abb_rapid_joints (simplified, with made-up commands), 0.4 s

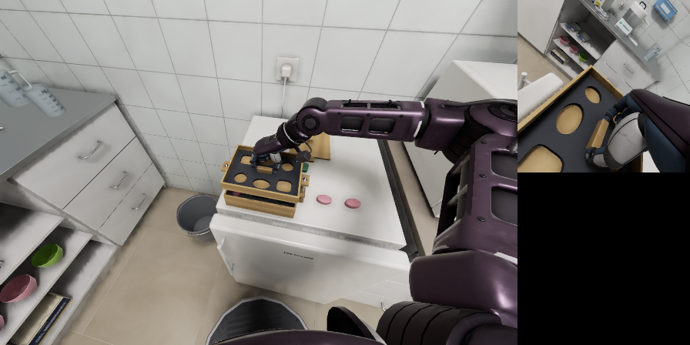R joints 101 51 -108 110 102 -43 -14, 469 -90 113, 0 1 -100, 38 92 1, 24, tips 12 14 104, 12 65 105, 6 38 53, -9 35 47, -18 35 43. Torso joints 646. Base. Camera 127 -15 513, 63 -11 -77, -17 -99 0
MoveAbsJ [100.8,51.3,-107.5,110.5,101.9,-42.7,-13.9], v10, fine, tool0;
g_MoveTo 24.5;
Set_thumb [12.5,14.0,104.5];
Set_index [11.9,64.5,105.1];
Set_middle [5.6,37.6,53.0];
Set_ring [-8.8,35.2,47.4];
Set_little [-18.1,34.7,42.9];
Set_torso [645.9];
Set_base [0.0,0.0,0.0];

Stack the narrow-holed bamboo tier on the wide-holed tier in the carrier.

MoveAbsJ [100.1,51.2,-107.7,110.4,101.1,-42.1,-13.8], v20, fine, tool0;
g_MoveTo 9.2;
Set_thumb [14.1,37.4,98.6];
Set_index [14.9,41.6,99.2];
Set_middle [5.6,37.1,53.6];
Set_ring [-8.6,35.0,47.6];
Set_little [-17.7,34.1,43.3];
Set_base [0.2,0.0,0.0];
